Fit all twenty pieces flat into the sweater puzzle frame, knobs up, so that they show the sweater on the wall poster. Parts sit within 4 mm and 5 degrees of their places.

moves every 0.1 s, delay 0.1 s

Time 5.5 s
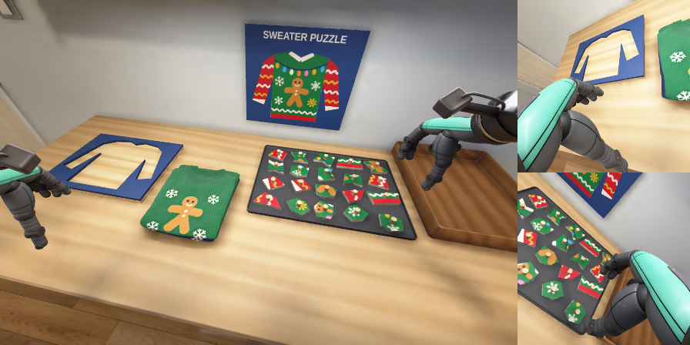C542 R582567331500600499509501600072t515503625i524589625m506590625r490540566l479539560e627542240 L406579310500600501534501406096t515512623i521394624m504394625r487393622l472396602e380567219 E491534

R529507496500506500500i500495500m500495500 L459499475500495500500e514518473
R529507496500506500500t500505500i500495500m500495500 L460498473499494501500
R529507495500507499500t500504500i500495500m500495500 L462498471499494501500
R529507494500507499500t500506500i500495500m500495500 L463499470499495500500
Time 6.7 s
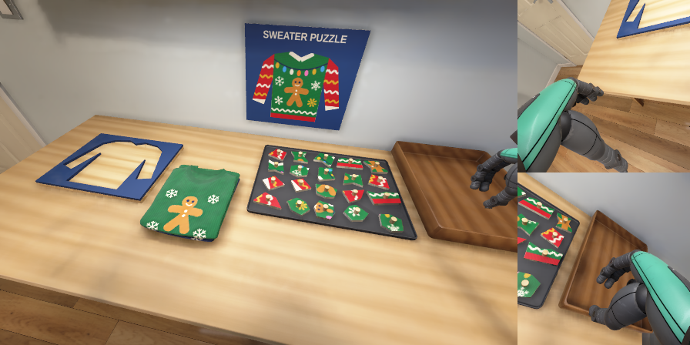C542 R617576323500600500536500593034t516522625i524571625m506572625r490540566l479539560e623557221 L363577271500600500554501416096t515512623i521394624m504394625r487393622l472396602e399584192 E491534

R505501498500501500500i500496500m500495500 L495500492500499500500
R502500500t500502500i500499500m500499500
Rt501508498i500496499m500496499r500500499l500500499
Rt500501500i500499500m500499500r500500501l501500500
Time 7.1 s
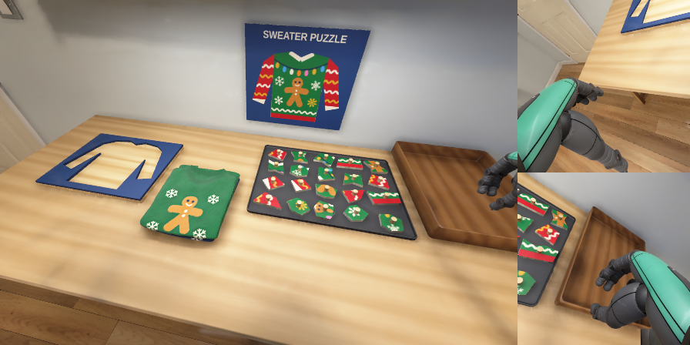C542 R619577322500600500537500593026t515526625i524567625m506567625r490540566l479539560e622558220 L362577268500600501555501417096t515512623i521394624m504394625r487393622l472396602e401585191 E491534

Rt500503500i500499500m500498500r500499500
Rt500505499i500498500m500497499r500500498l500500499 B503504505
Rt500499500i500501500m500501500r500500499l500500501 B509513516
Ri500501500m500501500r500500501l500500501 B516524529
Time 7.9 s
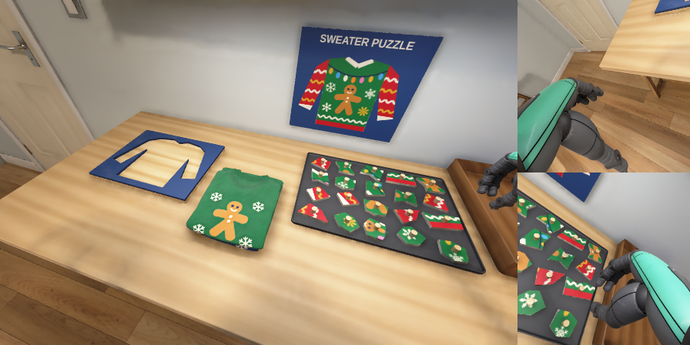C542 R619577322499600500537500593023t515528624i524566625m506566625r490540566l478539560e625558215 L362577268499600500555501417096t515512623i521394624m504394625r487393622l472396602e403584192 E491534

B533554564
B532553562
B531548557
B527542550
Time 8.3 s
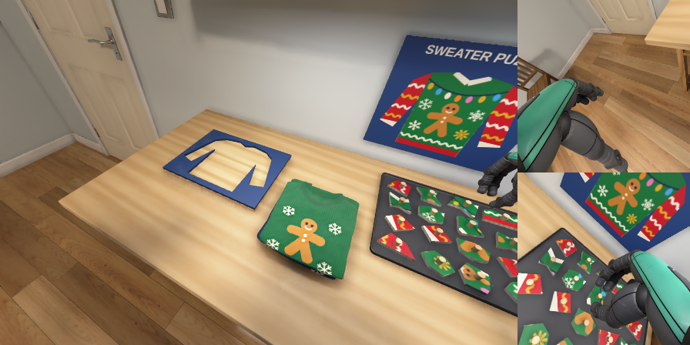C542 R619577322500600500537500593023t515528624i524566625m506566625r490540566l478539560e625558215 L362577268500600500555500417096t515512623i521394624m504394625r487393622l472396602e404584192 E491534

B522534541
B515524528
B508512515
hold
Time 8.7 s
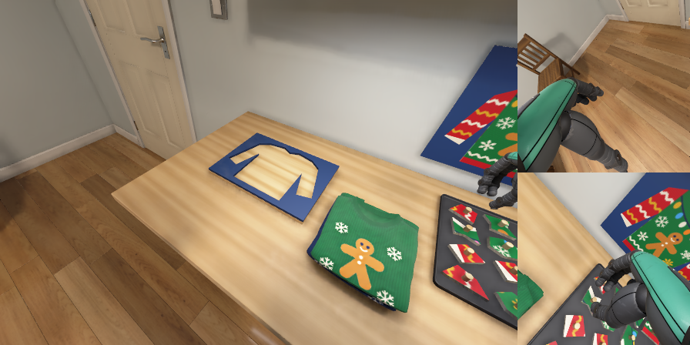C542 R619576322500600499537500593023t515528624i524566625m506566625r490540566l478539560e624558218 L362577268500600500555500417096t515512623i521394624m504394625r487393622l472396602e403584191 E491534

hold
hold
hold
hold
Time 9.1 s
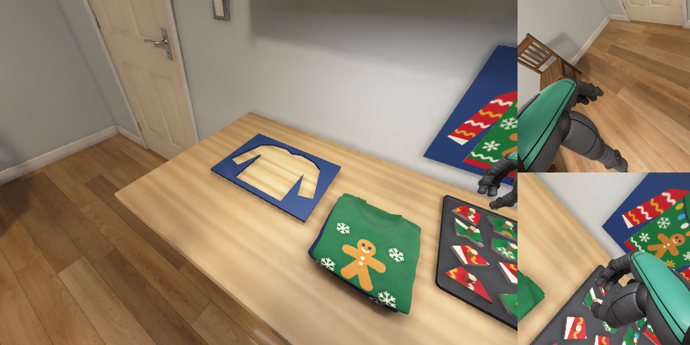C542 R619577322500600500537500593023t515528624i524566625m506566625r490540566l478539560e621558220 L362576268499600500555501417096t515512623i521394624m504394625r487393622l472396602e400585192 E491534

hold
hold
hold
hold
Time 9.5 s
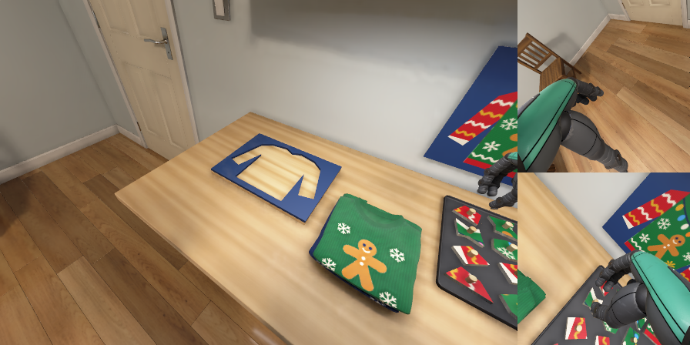C542 R619577322500600500537500593023t515528624i524566625m506566625r490540566l478539560e622558220 L362577268500600500555500417096t515512623i521394624m504394625r487393622l472396602e401585191 E491534

hold
E490497
E465490
E434481
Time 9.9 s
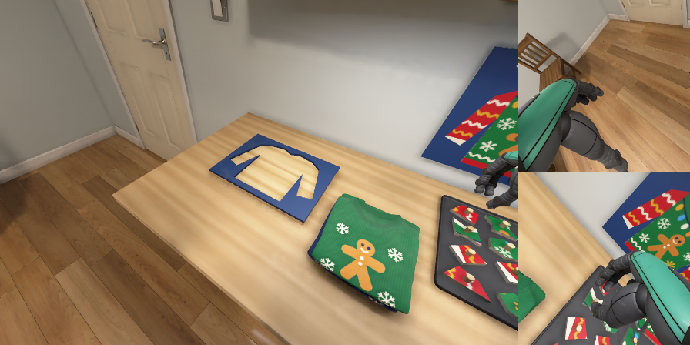C541 R617577324500600500535500594023t515528624i524566625m506566625r490540566l478539560e622558222 L361577266500600500557500418096t515512623i521394624m504394625r487393622l472396602e402585189 E490534

E413475
E414475
E436482
hold
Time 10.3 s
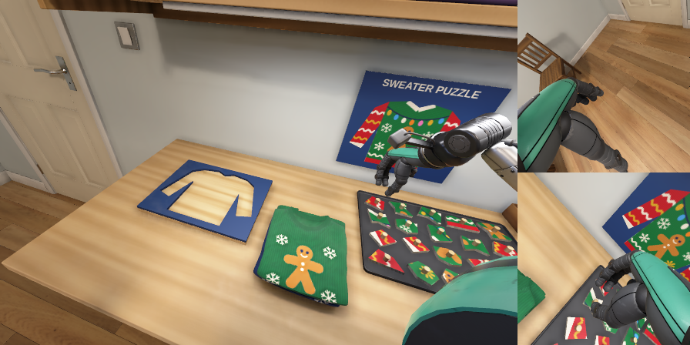C535 R580579356500600500502500600023t515528624i524566625m506566625r490540566l478539560e618560262 L357579217500600500581500441096t515512623i521394624m504394625r487393622l472396602e420587158 E471528

hold
hold
hold
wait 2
R509500497t500501500
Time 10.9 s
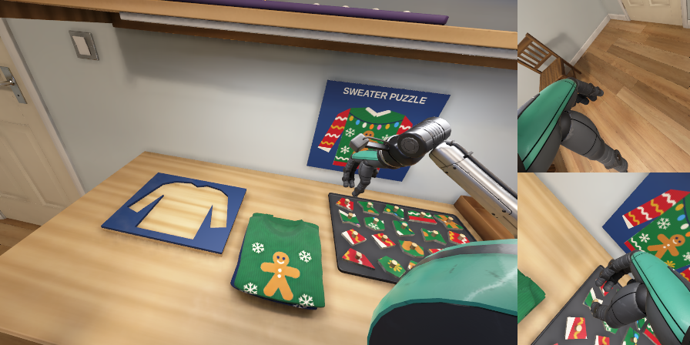C533 R569580362500600500494500600023t515528624i524566625m506566625r490540566l478539560e615561271 L358580205500600500585500448096t515512623i521394624m504394625r487393622l472396602e426588152 E466527

R520500494500499500500t500503500i500499500m500499500r500500499l501500499
R533500491500498500500r500501498l501500498
R543500488500498500500t500501500r500501500l500500499
R552501485500497500500t500499500r500500501
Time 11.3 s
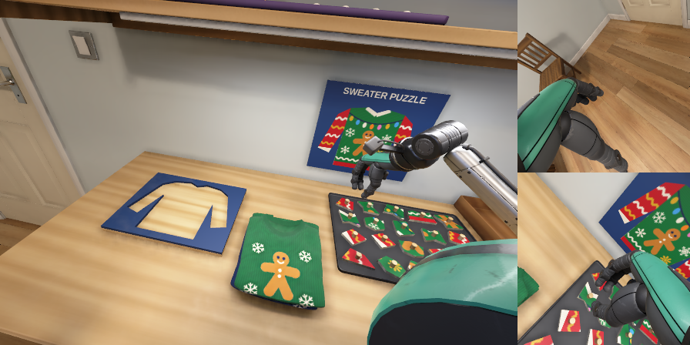C533 R574580361500600500493500600022t515529624i524565625m506565625r490540566l479539560e614564266 L358580205500600500585500448096t515512623i521394624m504394625r487393622l472396602e426588151 E466527

R559500483500496500500t500498500l500500501e497510472
R563500482500497500500e497507476
R563500482500497499500e498503481
R563501482499496499500
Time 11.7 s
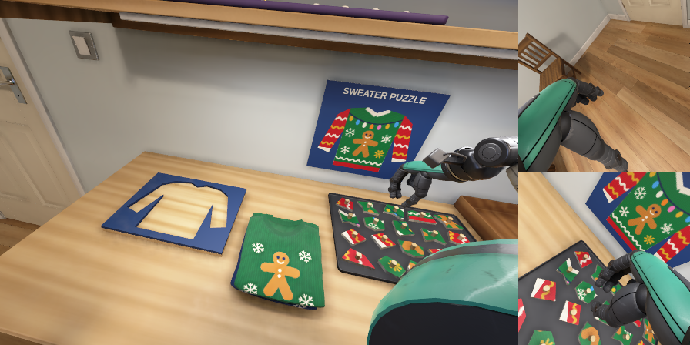C533 R597580354499600500488500599021t515529624i524565625m506565625r490540566l478539559e613569254 L358580205500600500585500448096t515512623i521394624m504394625r487393622l472396602e426588152 E466527

R563501482499496500500
R562503482500497500500
R562505482500497499500
R561511483500497499500
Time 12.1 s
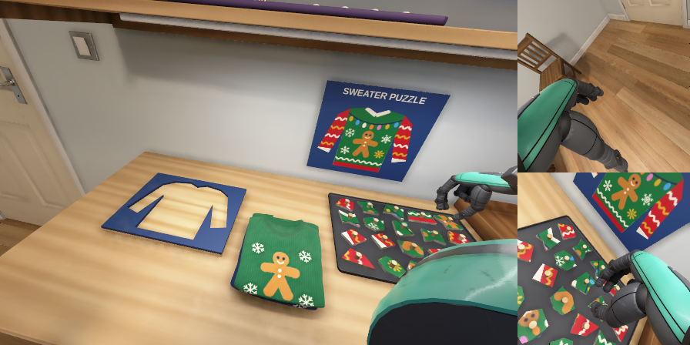C533 R628580346499600500483500598022t515528624i524565625m506565625r490540566l479539560e613569251 L358580205500600500585500448096t515512623i521394624m504394625r487393622l472396602e426588152 E466527

R558517484500497499500
R551527485500497499500
R542535488500497499500
R528538492
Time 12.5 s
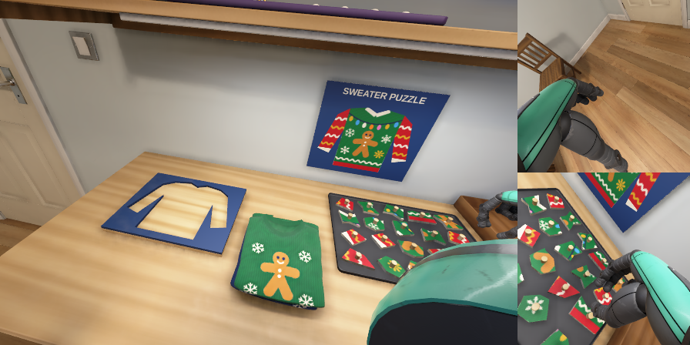C533 R652587338499600500478499598022t515528624i524565625m506565625r490540566l479539560e614567253 L358580205500600500585500448096t515512623i521394624m504394625r487393622l472396602e426588152 E466527

R515536496
R506528499
R502520500
R500511500
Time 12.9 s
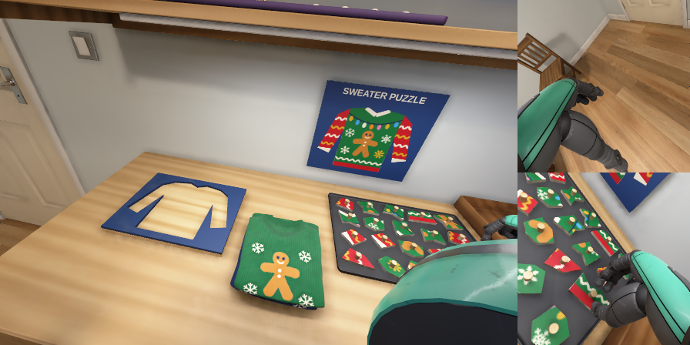C533 R661602336499600500477500597022t515528624i524565625m506565625r490540566l479539560e613569254 L358580205500600500585500448096t515512623i521394624m504394625r487393622l472396602e426588152 E466527

hold
hold
hold
hold
R501503504
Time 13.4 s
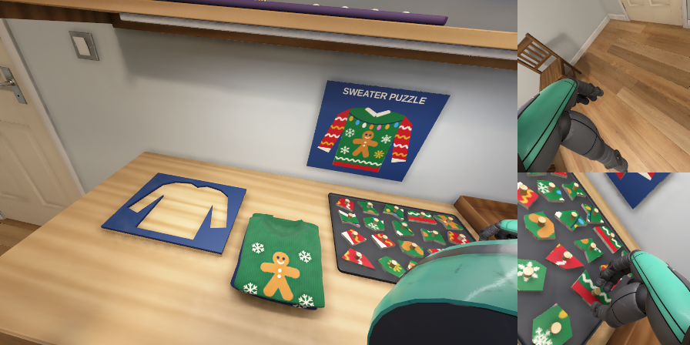C533 R661605336500600500477500597022t515528624i524565625m506565625r490540566l479539560e612570254 L358580205500600500585500448096t515512623i521394624m504394625r487393622l472396602e426588152 E466527

R501506508
R501507510
R502507510
R502508507
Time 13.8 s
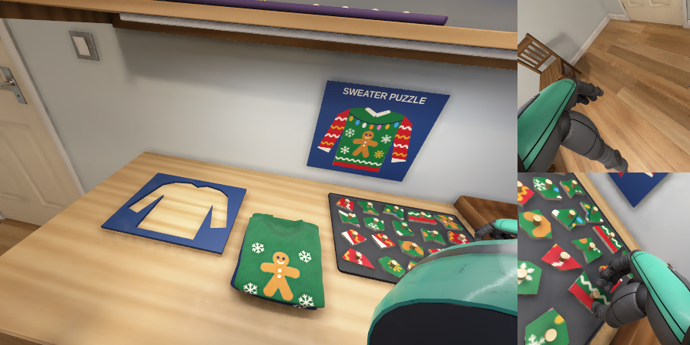C533 R661607339500600500477500597022t515528624i524565625m506565625r490540566l479539560e612570257 L358580205500600500585500448096t515512623i521394624m504394625r487393622l472396602e426588152 E466527

R501509504
R500510502
R500510501t500502500i500498500m500498500
R500509500i500499500m500499500r500500499
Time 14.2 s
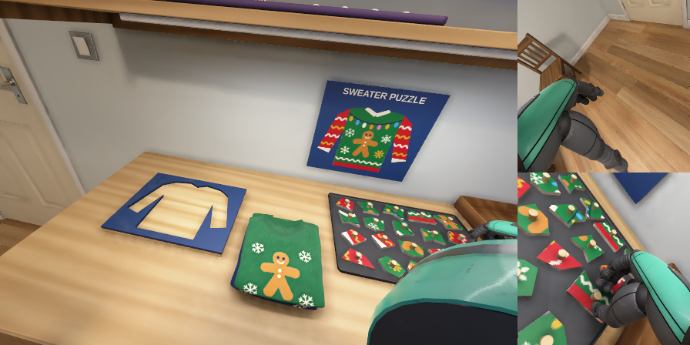C533 R662612341500600500477500597022t515528624i524565625m506565625r490540566l479539560e612570259 L358580205500600500585500448096t515512623i521394624m504394625r487393622l472396602e426588152 E466527

R500506500t500503500r500500498l500500498
Rt500503500i500497500m500496500r499500500l501500500
Rt500504500i500496500r500500501
Rt500504500i500496500m500496500r500500501l500500501
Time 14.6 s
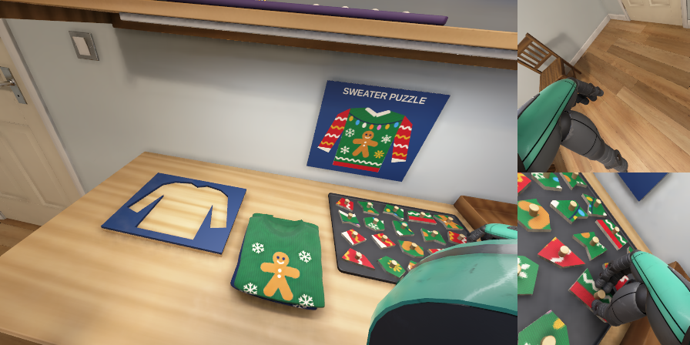C533 R662614341500600500477500597016t515532624i524563625m506562625r490540565l479539559e612571260 L358580205500600500585500448096t515512623i521394624m504394625r487393622l472396602e426588152 E466527

Rt500504500i500496500m500496500
Rt500504500i500496500m500496500
Rt500504500i500496500m500495500
Rt500499500i500495500m500501500
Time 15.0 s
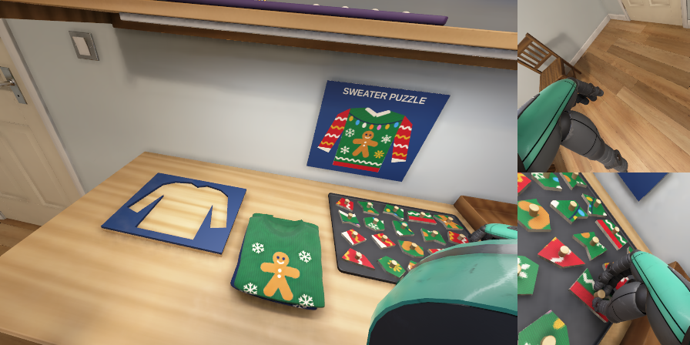C533 R662614341500600500477500597008t515535624i524558625m506558625r490540566l478539559e612571260 L358580205500600500585500448096t515512623i521394624m504394625r487393622l472396602e426588152 E466527

Rt500502499i500499499m500499499
Rt500504499m500498499r500500498l501500498
R500498500t500506498r500500497
R500487500t500505499l501500497
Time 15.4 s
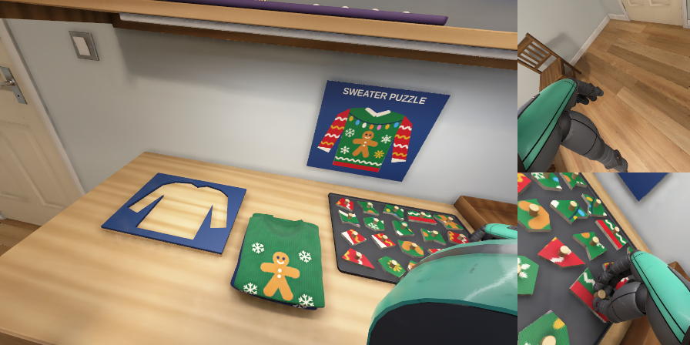C533 R662614341500600500477500597007t515536624i524557625m507557625r490540565l479539559e612571260 L358580205500600500585500448096t515512623i521394624m504394625r487393622l472396602e426588152 E466527

R497474500i499498500r500501498l500501498e506490494
R484465501t500503500r500501498e505493488
R469463502499501500500
R451470503
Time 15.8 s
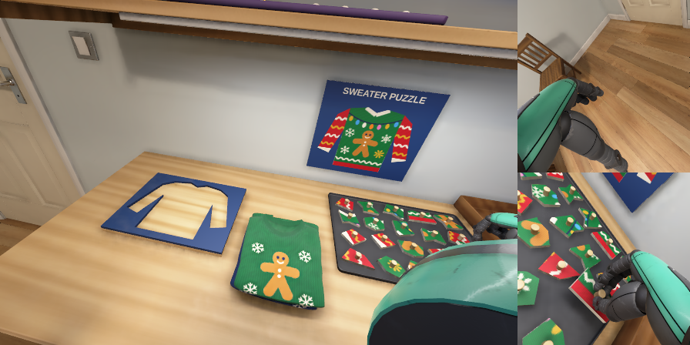C533 R657602341500600500477500597006t516536625i524557625m507557626r490541562l479540556e613569257 L358580205500600500585500448096t515512623i521394624m504394625r487393622l472396602e426588152 E466527

R438480505500502500500
R432489505500502501500
R430494505500502501500
R430497506500502501500
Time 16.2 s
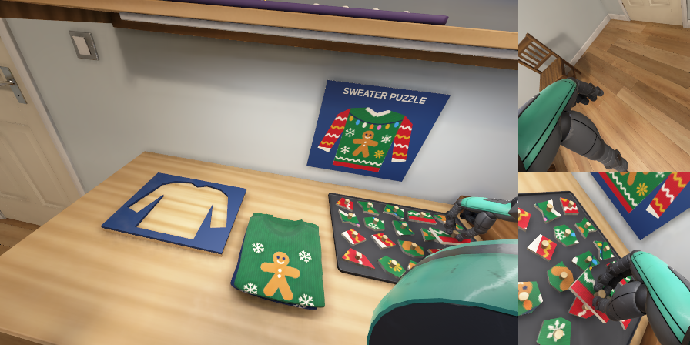C533 R631595343501600500480500598006t515536625i523557625m507557626r490541562l479540556e610573248 L358580205500600500585500448096t515512623i521394624m504394625r487393622l472396602e426588152 E466527

R429499506500502501500
R429500506500502501500
R430499505500502501500e498503502
R430499505500502501500e501501508
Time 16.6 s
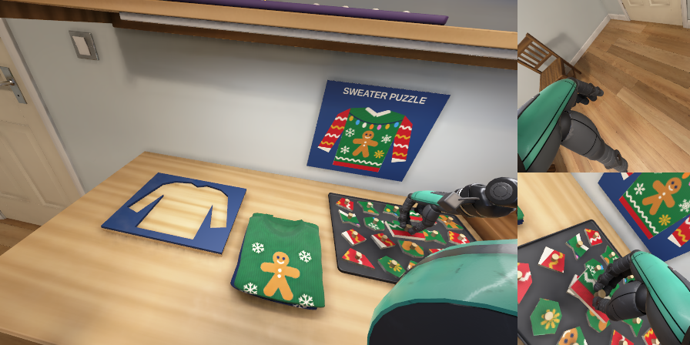C533 R601594345501600500483500599006t515536625i523557625m507557626r490541562l479540556e607578244 L358580205500600500585500448096t515512623i521394624m504394625r487393622l472396602e426588152 E466527

R430499506500502501500e503500515
R430499506500502501500
R430499506500502501500
R430500505500502501500
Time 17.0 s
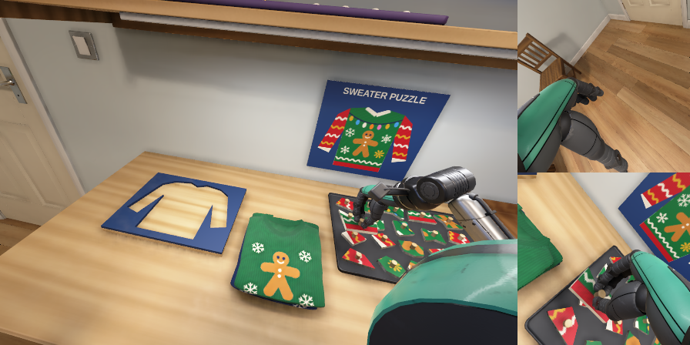C533 R571594348501600500486500599006t515536625i523557625m507557626r490541562l479540556e608577251 L358580205500600500585501448096t515512623i521394624m504394625r487393622l472396602e426588152 E466527

R430499505500502501500
R429498506e502481559
R432499505500502501500e498471565
R451499503e496472551
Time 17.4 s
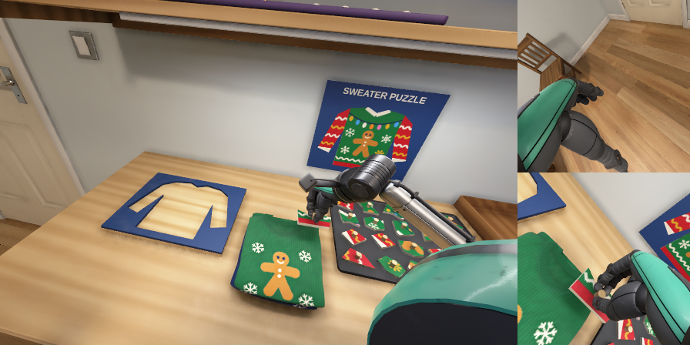C533 R541594350500600500489500599006t515536625i523557625m507557626r490541562l479540556e609572272 L358580205500600500585500448096t515512623i521394624m504394625r487393622l472396602e426588152 E466527

R469499502e496478533
R478499502e497480524
R479499502
R478500501500501501500
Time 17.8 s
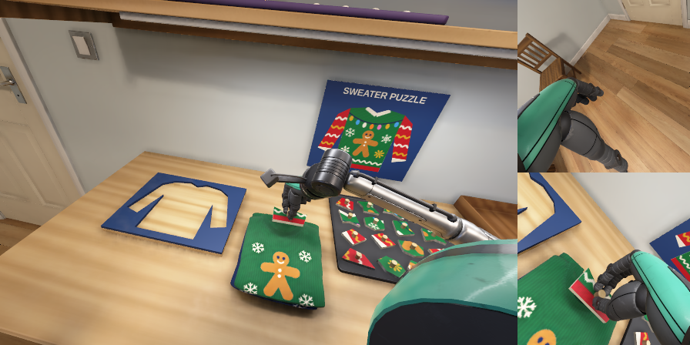C533 R527594351500600500490500600006t515536625i523557625m507557626r490541562l479540556e607561290 L358580205500600500585500448096t515512623i521394624m504394625r487393622l472396602e426588152 E466527

R476499501e491466528
R479499502e490474523
R483499502e487496516
R483500501500501501500i500499500e487517511
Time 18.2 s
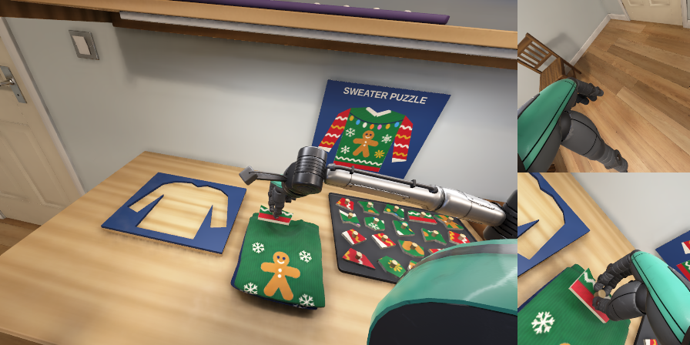C533 R519594352500600500492500600006t515536625i523557625m507557626r490541562l479540556e604548301 L358580205500600500585500448096t515512623i521394624m504394625r487393622l472396602e427587151 E466527

R482499501e483527510
R482500501
R483500501
R483500501
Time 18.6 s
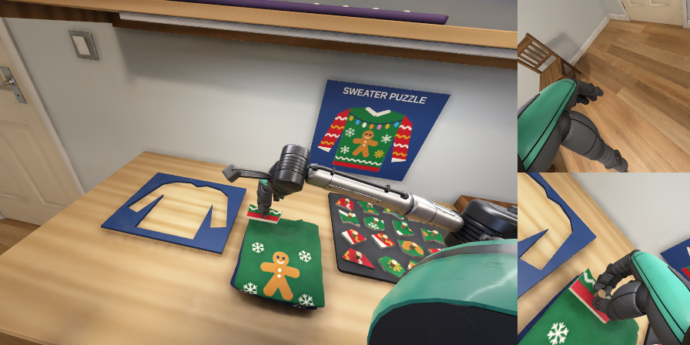C533 R511594352500600500493500600006t516536625i524557626m507557626r490541562l479540556e597558306 L358580205500600500585500448096t515512623i521394624m504394625r487393622l472396602e426588151 E466527

R483499500
R478499501500501500500
R459500503
R439500504500502500500
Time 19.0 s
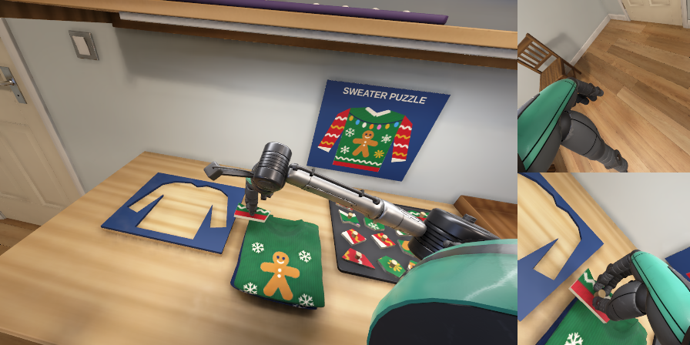C533 R502594353500600500494500600006t516536625i524557626m507557626r490541562l479540556e587566309 L358580205499600500585501448096t515512623i521394624m504394625r487393622l472396602e426588152 E466527

R429499504501502500500
R428499504501502500500
R430500504
R431501504501502501500
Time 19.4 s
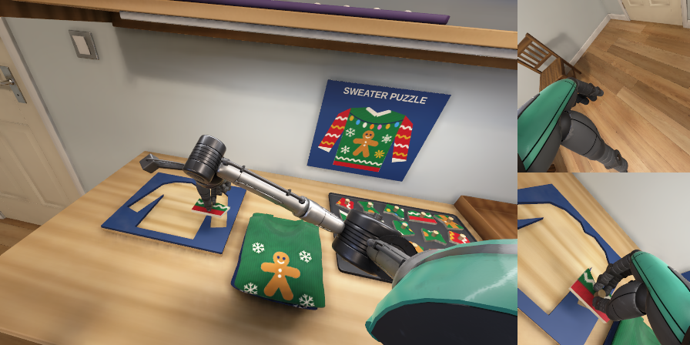C533 R473594355500600500496500600006t516536625i524557626m507557626r490541562l479540556e557576316 L358580205500600500585500448096t515512623i521394624m504394625r487393622l472396602e427588151 E466527

R433505504501503501500
R437509503e443488495
R448513503500501501500
R461516503
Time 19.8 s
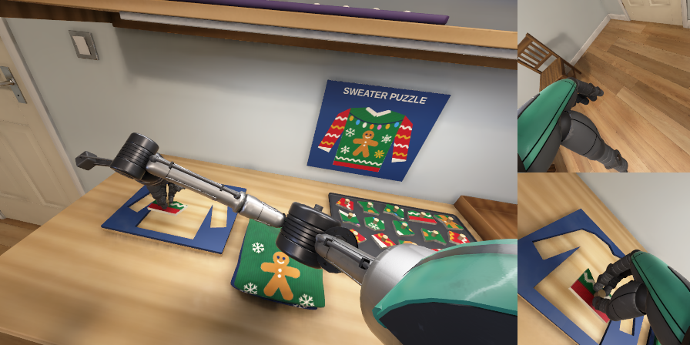C533 R446597357500600500499500600006t516536625i524557626m507557626r490541562l479540556e529573316 L358580205500600500585500448096t515512623i521394624m504394625r487393622l472396602e427588151 E466527

R477519502501501501500
R490518502
R498511501
R501504500
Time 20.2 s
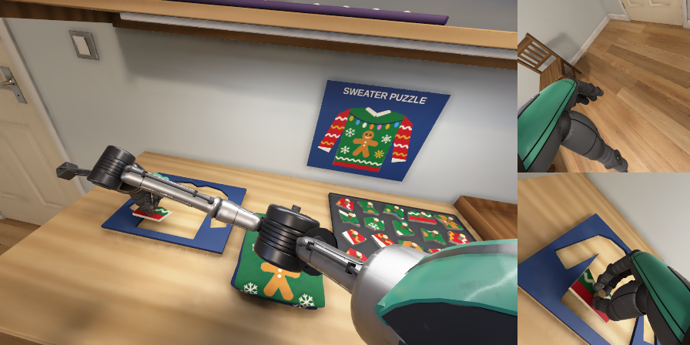C533 R437604358500600500500500600006t516536625i524557626m507557626r490541562l479540556e518571313 L358580205500600500585500448096t515512623i521394624m504394625r487393622l472396602e427588152 E466527

hold
hold
R501501497501498500500
R503503494502497500500
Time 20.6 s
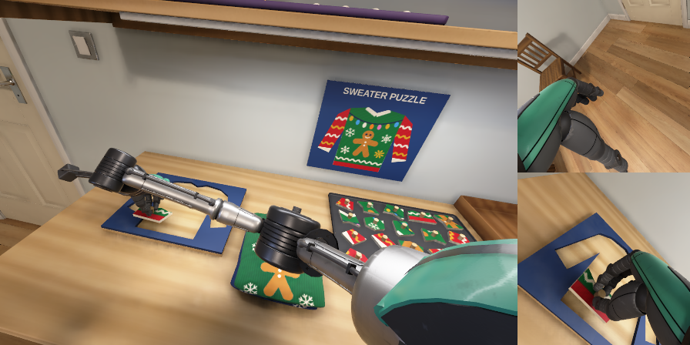C533 R437605358500600501500499600006t516536625i524557626m507557626r490541562l479540556e519572313 L358580205500600500585500448096t515512623i521394624m504394625r487393622l472396602e426588152 E466527

R503508494503497500500
R502512496502497499500
R501512497
R501509499
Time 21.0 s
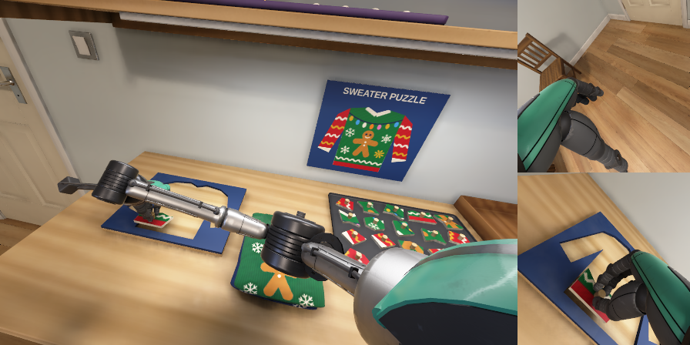C533 R438609355501600504495496600006t516536625i524557626m507557626r490541562l479540556e521575312 L358580205500600500585500448096t515512623i521394624m504394625r487393622l472396602e426588152 E466527

R500505500
R500504500
R500504500
R500504500
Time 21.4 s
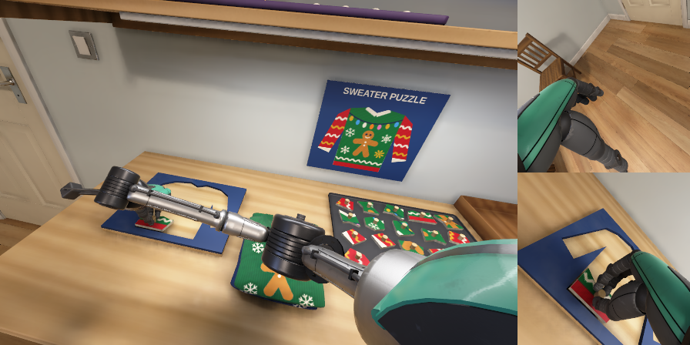C533 R438611355501600504495496600006t516536625i524557626m507557626r490541562l479540556e522576312 L358580205500600500585500448096t515512623i521394624m504394625r487393622l472396602e426588152 E466527

R500504500
R500504500
R499503500
R499502499
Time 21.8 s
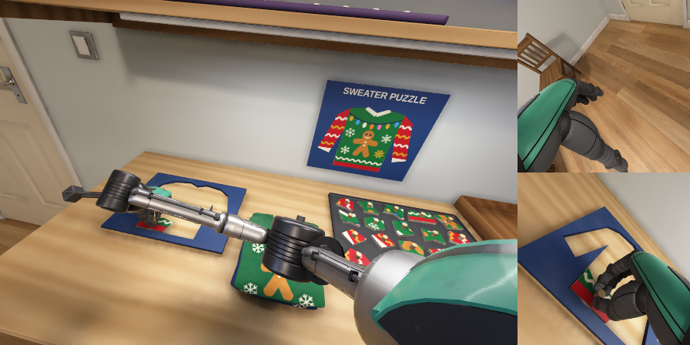C533 R438613355501600504495496600006t516536625i524557626m507557626r490541562l479540556e522576311 L358580205500600500585500448096t515512623i521394624m504394625r487393622l472396602e426588152 E466527

hold
R500500500
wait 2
Rt500502499m500499499
Rt500501500i500501500m500500501
Rt500499500m500501500
Rt500498500i500502500m500502500
Rt500497500i500503500m500503499
Rt500497500i500503500m500503500
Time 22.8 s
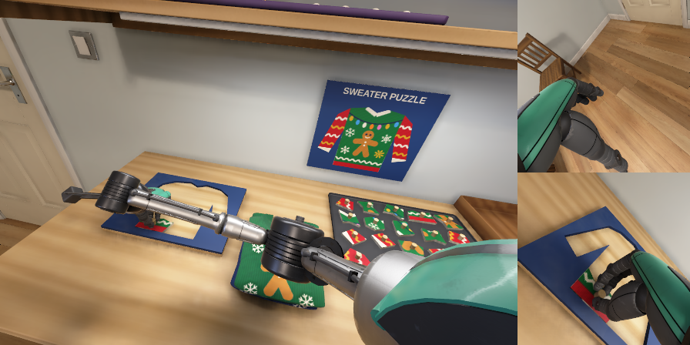C533 R437613355501600504495496600008t516535625i524558626m507558626r490541562l479540556e522576311 L358580205500600500585500448096t515512623i521394624m504394625r487393622l472396602e426588152 E466527

Rt500492500i500507500m500507500r500500502l500500501
Rt500491500m500505500l500500502
Ri500504500l500499503
Rr500500502
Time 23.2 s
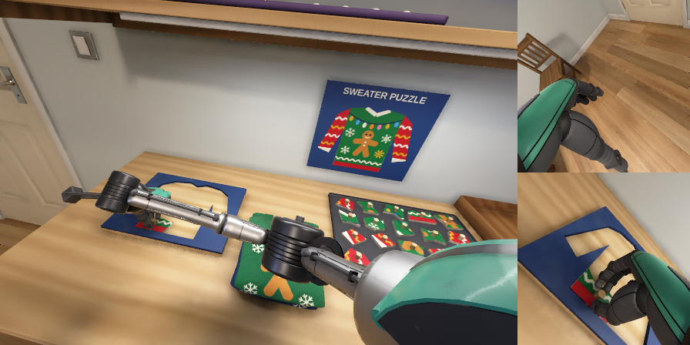C533 R437613355501600504495496600021t515529625i524564626m507565625r490541563l478540557e522576311 L358580205500600500585500448096t515512623i521394624m504394625r487393622l472396602e426588152 E466527

R500493500t500501500
R501482500t500502500
R510471501t500503500r500499501
R524464503e520493513
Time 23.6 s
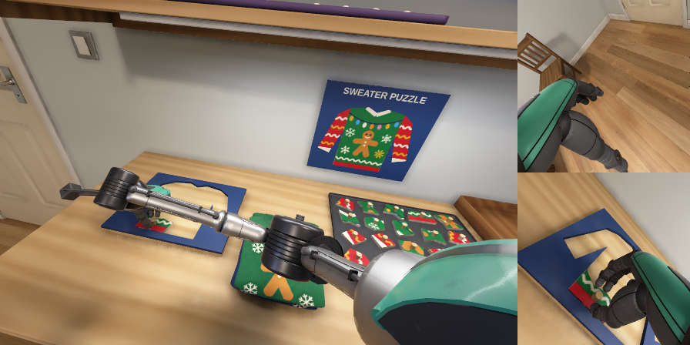C533 R438610355501600504495496600024t515527625i524565626m507565625r490541565l478539559e521576312 L358580205500600500585500448096t515512623i521394624m504394625r487393622l472396602e426588151 E466527

R542466505e535495515
R557474508500501500500e549500513
R567485509499501500500e558503509
R570493509e564502504
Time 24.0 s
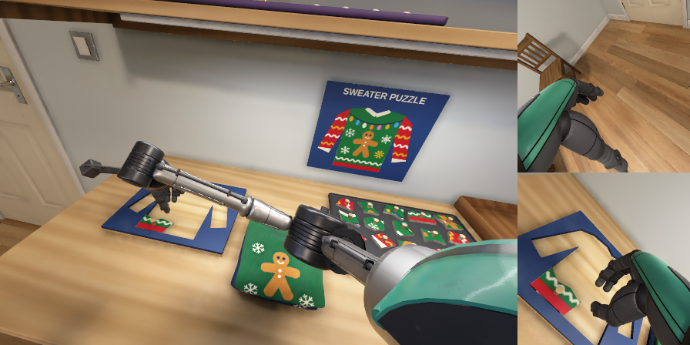C533 R454597357500600504496496600022t515528625i524565626m507565625r490540566l478539559e535574317 L358580205500600500585500448096t515512623i521394624m504394625r487393622l472396602e427588152 E466527

R571496509499501500500
R571498509
R571500509499501499500
R571501509e569478485
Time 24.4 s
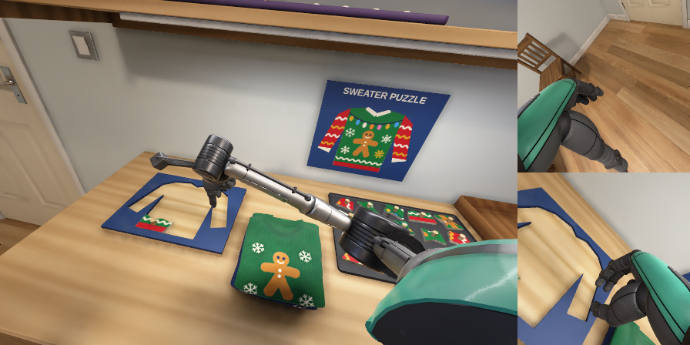C533 R483594361499600504497496600022t515529625i524565626m507565625r490540566l478539559e564574316 L358580205500600500585500448096t515512623i521394624m504394625r487393622l472396602e426588151 E466527

R570501509499501500500e571466480
R569500509499501500500e567452476
R562499508e557437476
R549499506
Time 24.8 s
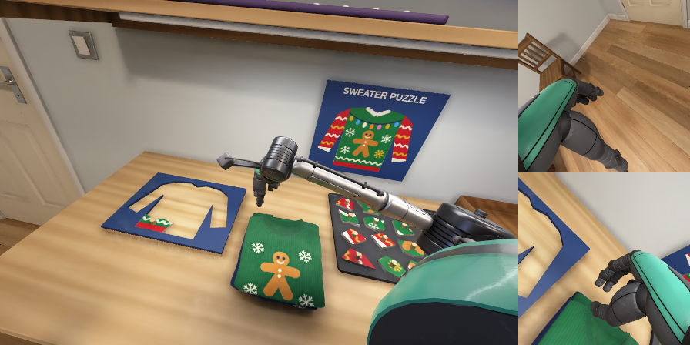C533 R513595364500600503498497600022t515529625i524565626m507565625r490540566l478539559e593560308 L358580205500600500585500448096t515512623i521394624m504394625r487393622l472396602e426588151 E466527

R538499505
R533499504e510420485
R542499505e504431478
R558499508499501500500e502437470
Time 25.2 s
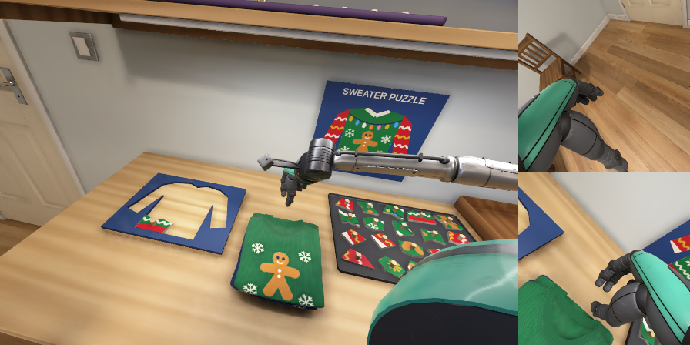C533 R529595366500600503498497600022t515529625i524565626m507565625r490540566l478539559e605527300 L358580205500600500585500448096t515512623i521394624m504394625r487393622l472396602e426588152 E466527

R569499509
R572499509499501500500
R571499509
R570500509500501500500
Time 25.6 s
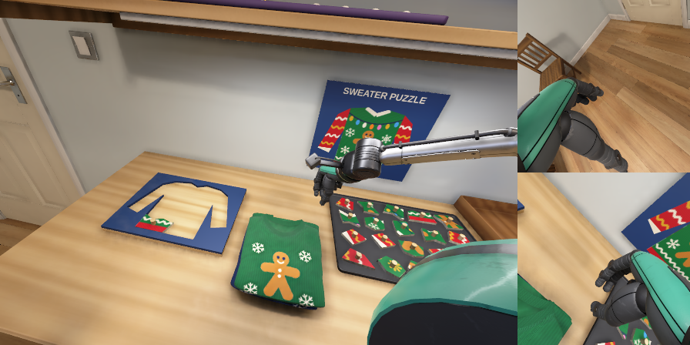C533 R554595369500600501499499600022t515529625i524565626m507565625r490540566l478539559e605504287 L358580205500600500585501448096t515512623i521394624m504394625r487393622l472396602e426588152 E466527

R569501509500501500500
R569500509e497492495
R571499510500501499500e512512490
R571499510500501499500
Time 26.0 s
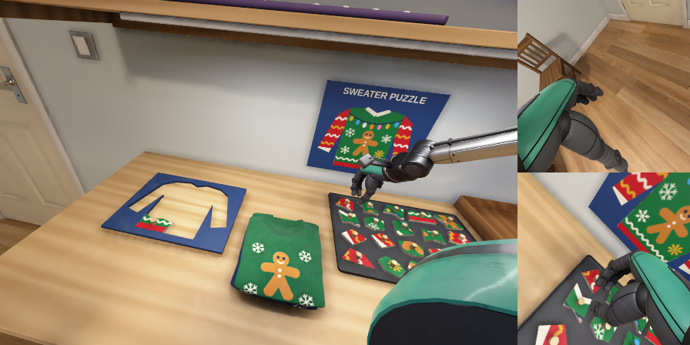C533 R588595373499600501500499600022t515529625i524565626m507565625r490540566l478539559e604497282 L358580205500600500585500448096t515512623i521394624m504394625r487393622l472396602e426588152 E466527

R569501509
R568502509499500500500
R567505509
R565509509
